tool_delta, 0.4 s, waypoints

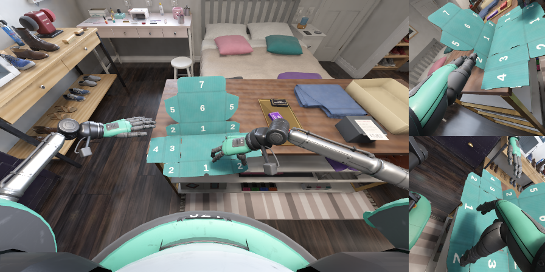R 96 487 230, 2 100 1, -98 2 18, 96, tips 15 -13 123, 24 106 124, 6 107 125, -10 40 66, -22 39 60. L -297 502 339, 23 96 14, -81 27 -52, 29, tips 56 -104 74, 27 -143 97, 5 -153 102, -18 -145 98, -40 -123 85. Base. Head 0 52. Camera 1373, 0 81 58, 100 0 0

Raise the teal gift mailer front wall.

R454534506499500496500t500500500i500500500m500500500r500500500l501500500 L516513498500500500501i500500500m500500500l500501501 B500500500
